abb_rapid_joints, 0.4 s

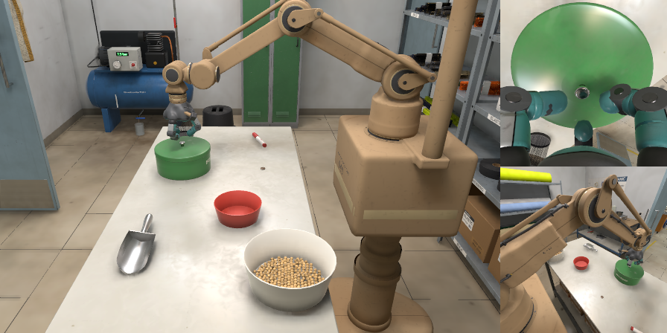R joints 9 63 122 0 90 -17, 731 -115 136, 0 0 -100, 99 14 0, 39, tips 0 -30 110, 26 15 110, -26 15 110. Torso joints 251. Camera 474 1197 663, 1 -89 -45, -100 -1 0
MoveAbsJ [9.3,63.1,121.9,0.2,90.0,-17.4], vmax, fine, tool0;
g_MoveTo 39.1;
Set_thumb [0.0,-30.0,109.8];
Set_index [25.9,15.0,109.6];
Set_middle [-25.9,15.0,109.6];
Set_torso [251.4];

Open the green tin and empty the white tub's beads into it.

MoveAbsJ [9.4,67.4,124.8,0.1,90.0,-17.6], vmax, fine, tool0;
Set_thumb [0.0,-30.2,109.8];
Set_index [25.7,15.4,109.1];
Set_middle [-25.7,15.4,109.1];
